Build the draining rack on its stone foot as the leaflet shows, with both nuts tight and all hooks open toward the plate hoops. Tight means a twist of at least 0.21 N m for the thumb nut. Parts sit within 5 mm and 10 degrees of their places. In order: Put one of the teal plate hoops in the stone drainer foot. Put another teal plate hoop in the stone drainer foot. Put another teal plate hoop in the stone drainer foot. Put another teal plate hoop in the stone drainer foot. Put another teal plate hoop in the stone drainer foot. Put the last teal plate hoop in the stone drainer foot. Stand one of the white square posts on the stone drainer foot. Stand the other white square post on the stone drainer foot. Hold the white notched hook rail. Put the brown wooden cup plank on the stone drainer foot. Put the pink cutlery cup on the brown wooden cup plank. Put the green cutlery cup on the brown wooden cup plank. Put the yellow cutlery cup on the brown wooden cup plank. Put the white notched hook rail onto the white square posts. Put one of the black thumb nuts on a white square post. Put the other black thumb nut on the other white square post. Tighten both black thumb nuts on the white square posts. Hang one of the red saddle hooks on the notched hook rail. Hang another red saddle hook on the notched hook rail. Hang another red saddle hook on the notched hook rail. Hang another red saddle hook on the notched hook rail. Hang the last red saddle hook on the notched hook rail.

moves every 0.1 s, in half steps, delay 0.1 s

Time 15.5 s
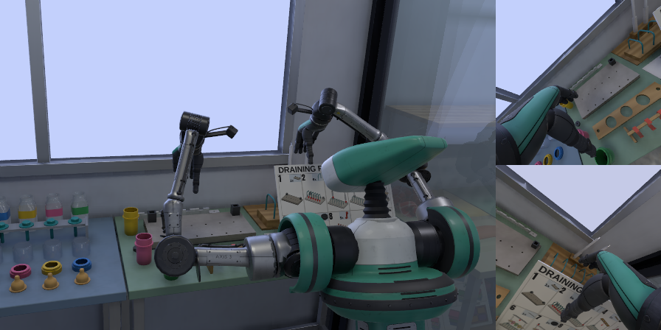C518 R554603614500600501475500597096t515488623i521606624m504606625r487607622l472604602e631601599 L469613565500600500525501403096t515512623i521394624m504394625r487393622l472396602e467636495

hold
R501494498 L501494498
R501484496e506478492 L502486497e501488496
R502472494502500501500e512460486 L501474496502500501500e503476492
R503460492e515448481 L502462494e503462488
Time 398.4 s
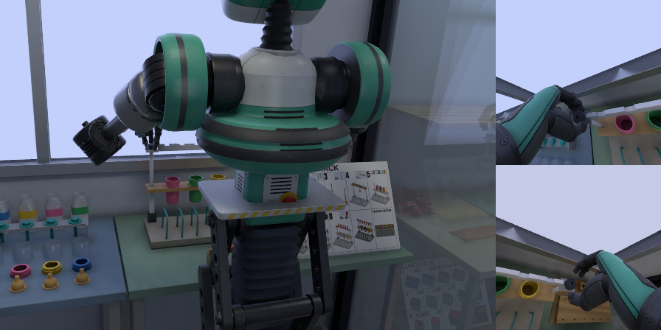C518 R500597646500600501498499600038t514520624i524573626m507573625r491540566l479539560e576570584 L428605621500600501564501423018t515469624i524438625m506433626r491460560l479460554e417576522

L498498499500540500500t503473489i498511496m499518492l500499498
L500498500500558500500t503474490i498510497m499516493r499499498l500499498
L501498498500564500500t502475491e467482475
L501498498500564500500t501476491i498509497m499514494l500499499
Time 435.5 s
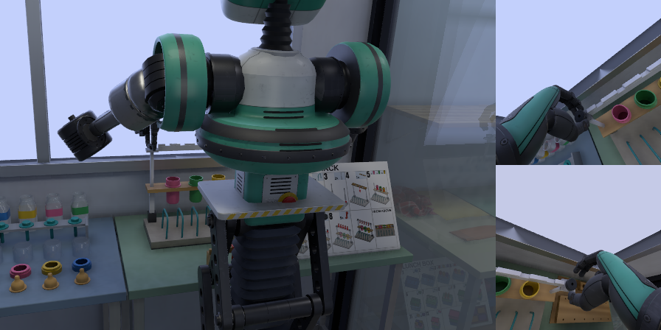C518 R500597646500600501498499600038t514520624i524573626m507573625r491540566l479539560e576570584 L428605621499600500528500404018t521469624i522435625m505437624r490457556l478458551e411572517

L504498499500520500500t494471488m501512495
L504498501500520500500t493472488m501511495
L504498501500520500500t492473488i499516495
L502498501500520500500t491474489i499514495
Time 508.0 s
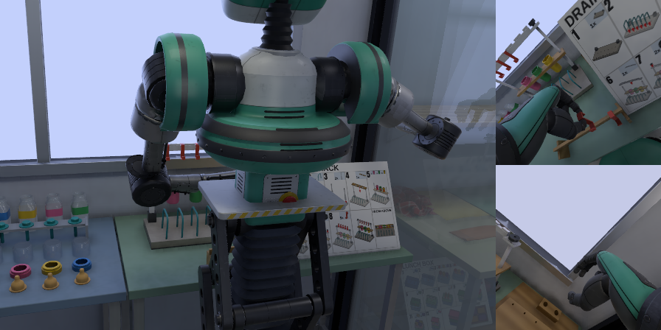C518 R554587649480591536455458579038t515520624i524573626m507573625r491540566l479539560e628567547 L518645573497600500531501405003t515466624i515440626m507455564r490458558l478459552e448597516

L448436577e468470535
L447432581e472470536
L445432581e475468533
L447432581502500501500e479468534
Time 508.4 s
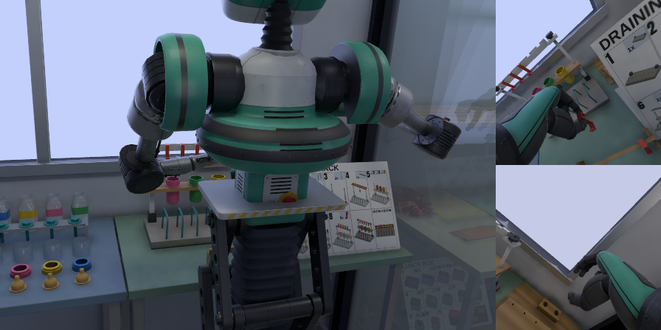C518 R554587649480591536455458579038t515520624i524573626m507573625r491540566l479539560e628567547 L505630591498600501532501405003t515466624i515440626m507455564r490458558l478459552e440590525

L447432581e480466534
L447434581502500499500e483464533
L447432581
L445430581
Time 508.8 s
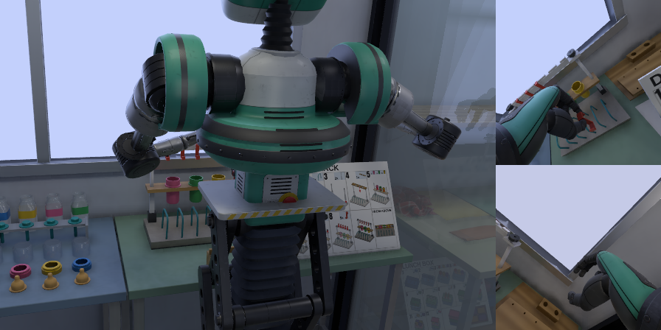C518 R554587649480591536455458579038t515520624i524573626m507573625r491540566l479539560e628567547 L494615609499600502532502405003t515466624i515440626m507455564r490458558l478459552e436582532

L447432581502498501500
L447434581
L450436578
L455448569502500499500
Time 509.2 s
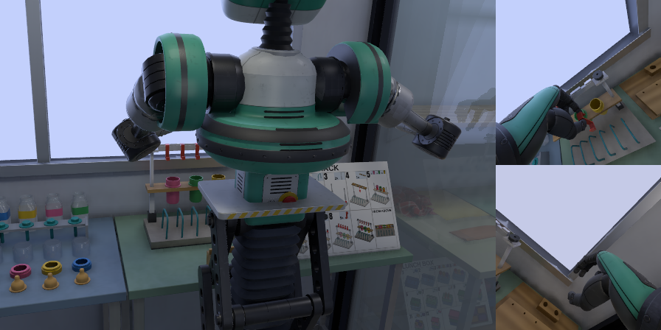C518 R554587649480591536455458579038t515520624i524573626m507573625r491540566l479539560e628567547 L483602624499600502533503406003t515466624i515440626m507455564r490458558l478459552e436576538

L462464556i502509497r499499499e498466522
L476488537
L486504521
L495514509
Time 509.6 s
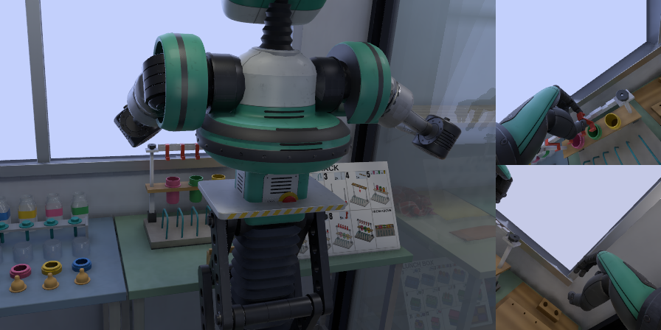C518 R554587649480591536455458579038t515520624i524573626m507573625r491540566l479539560e628567547 L475594636500600503533503406003t515466624i516441626m507455564r490458557l478459552e436569543

L499512502502498501500
L501508498
hold
hold
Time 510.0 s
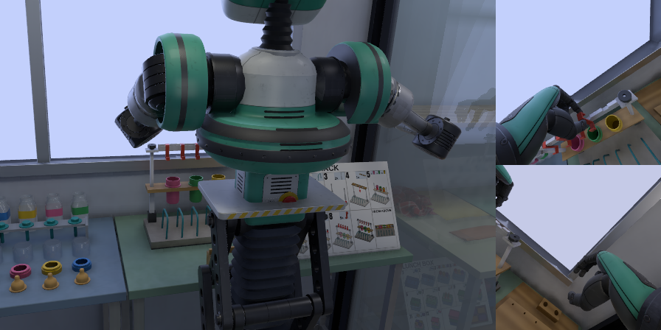C518 R554587649480591536455458579038t515520624i524573626m507573625r491540566l479539560e628567547 L474597637499600504534504406003t515466624i516441626m507455564r490458557l478459552e437570542

hold
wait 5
L501504502
L501508504498502501500
L500512506
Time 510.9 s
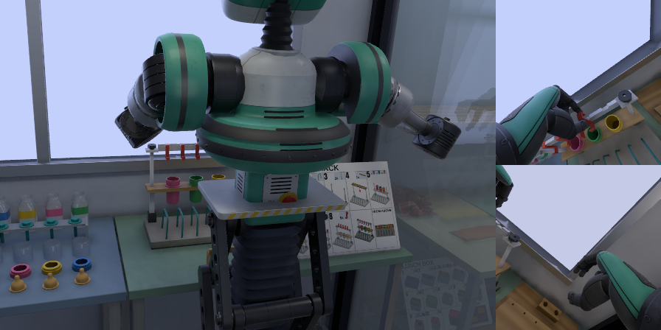C518 R554587649480591536455458579038t515520624i524573626m507573625r491540566l479539560e628567547 L474598637499600503533503406003t515466624i516441626m507455564r490458557l478459552e437570543

L500512506
L499512504t502492498i500508497
L499510504
L499512502
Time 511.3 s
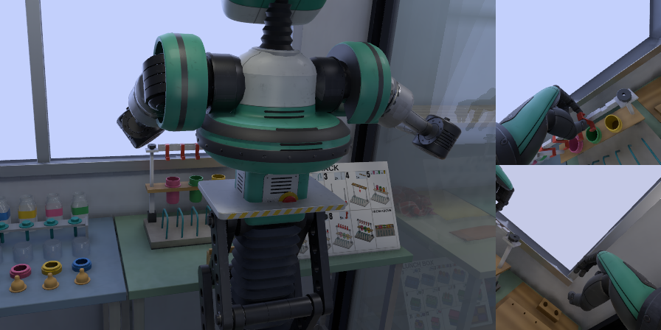C518 R554587649480591536455458579038t515520624i524573626m507573625r491540566l479539560e628567547 L474600638499600503533503406004t516467624i516441625m507455564r490458557l478459552e438570543

L500514500
L501512498
L501510498
L500506500
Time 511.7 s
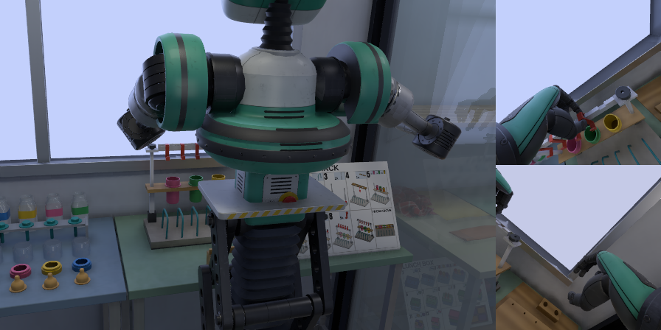C518 R554587649480591536455458579038t515520624i524573626m507573625r491540566l479539560e628567547 L474603638499600503533503406004t516467624i516441625m507455564r490458557l478459552e438571542

hold
hold
hold
L501500498
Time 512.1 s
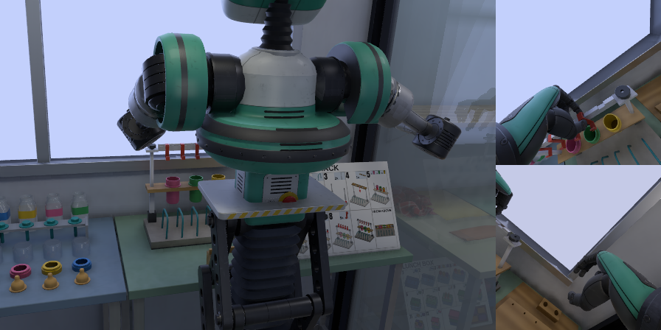C518 R554587649480591536455458579038t515520624i524573626m507573625r491540566l479539560e628567547 L474603638499600503533503406004t516467624i516441625m507455564r490458557l478459552e438571542

L501504498
L501510498
L500512500
L500508500
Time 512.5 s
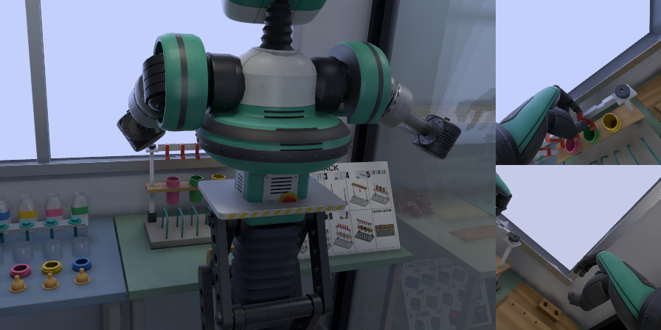C518 R554587649480591536455458579038t515520624i524573626m507573625r491540566l479539560e628567547 L474605638499600503533503406004t516467624i516441625m507455564r490458557l478459552e438572542

L500506500
hold
hold
hold
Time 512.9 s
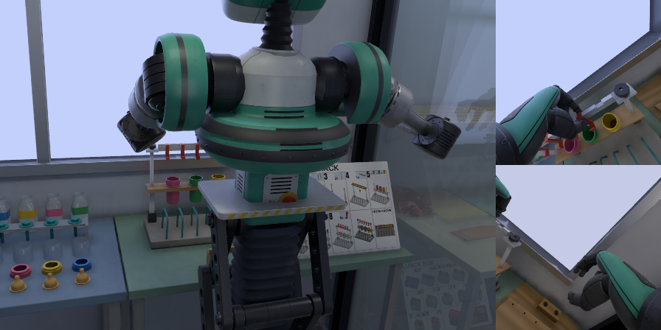C518 R554587649480591536455458579038t515520624i524573626m507573625r491540566l479539560e628567547 L474606638499600503533503406004t516467624i516441625m507455564r490458557l478459552e438572542

Lt500496499i501504499
Lt499500500i500501500
Lt500501500i500499500
Lt500502500i499498500
Lt501502500i500498500
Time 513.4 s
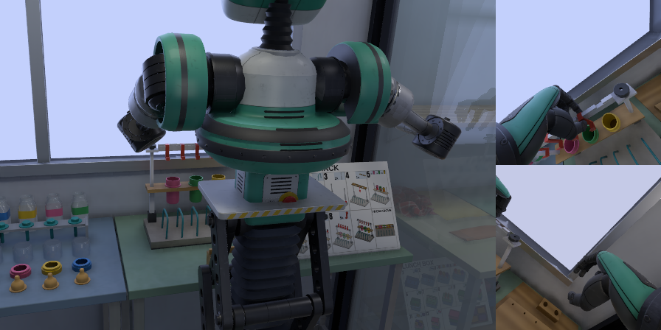C518 R554587649480591536455458579038t515520624i524573626m507573625r491540566l479539560e628567547 L474606638499600503533503406006t516468625i516440626m507455564r490458557l478459552e438572542

Lt501503500i500497500
Lt500506500i500493500m500500502r500502502l500501502
Lt499505500m500503504r500501504l501502503
Lm500502505l501502503
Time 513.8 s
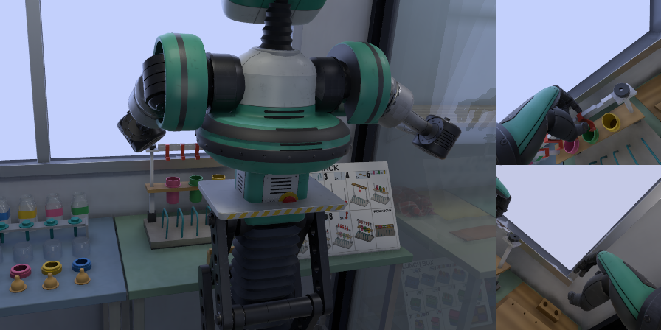C518 R554587649480591536455458579038t515520624i524573626m507573625r491540566l479539560e628567547 L474606638499600503533503406013t516473625i516434626m507455565r490459559l478460553e438572542

Lm500500503r500500502l501502503
Lm500500502r500500502l500500502
Lm500500502r500500502l500500502
Lm500500502r500500502
Lm500500502r500500502l501500502
Lm500500502r500500502
